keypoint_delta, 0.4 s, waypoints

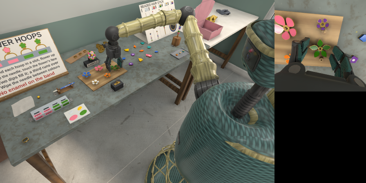R -108 678 869, 0 100 1, 83 -1 56, 73. Base. Camera 706, 5 72 69, 100 -7 0

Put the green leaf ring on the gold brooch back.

R500495500518499512482500487
